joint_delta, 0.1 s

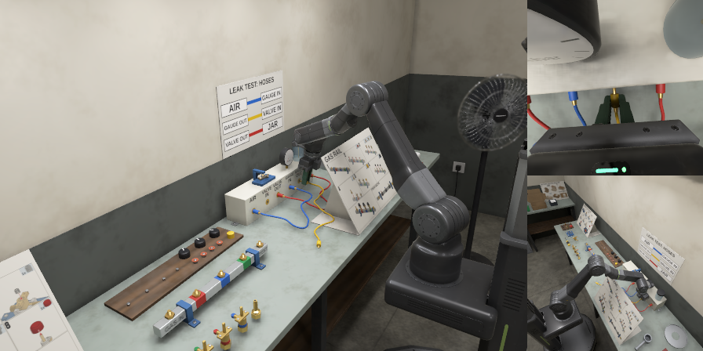R joints 18 50 64 5 54 -20, 664 -249 52, 22 0 -98, 0 -100 0, 13. Torso joints 390. Base. Camera -152 1134 742, 56 -74 -38, -81 -59 -5

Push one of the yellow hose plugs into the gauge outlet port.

R497511479499509504487
